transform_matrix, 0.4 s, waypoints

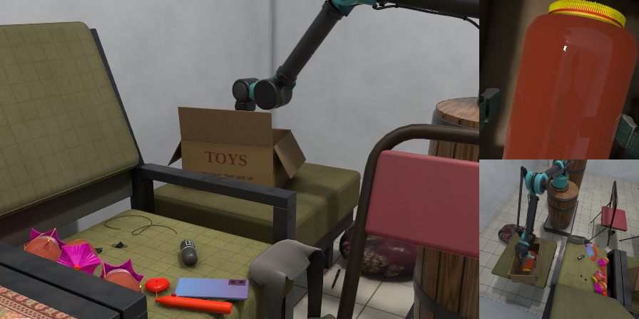R 1024 -138 59, 13 3 -99, 22 -98 0, 116. Camera 146 1265 580, 50 -81 -29, -85 -53 -1
matrix: 0.967 0.217 0.134 1.024 0.215 -0.976 0.030 -0.138 0.138 -0.001 -0.990 0.059; gripper: 0.116

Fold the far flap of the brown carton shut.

matrix: 0.973 0.217 0.079 1.022 0.216 -0.976 0.019 -0.138 0.081 -0.001 -0.997 0.203
